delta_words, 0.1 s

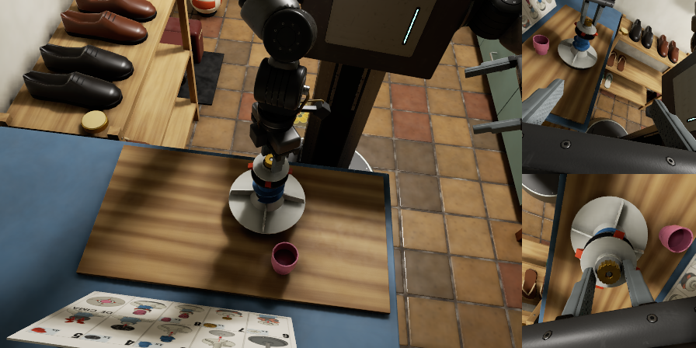R 53 692 491, 0 100 0, 43 0 -90, 36. L 428 561 546, -86 49 14, 4 -22 97, 110. Base. Camera 1743, 4 84 55, 100 -5 0

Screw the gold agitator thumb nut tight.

R up 1 ccw 25 L right 0
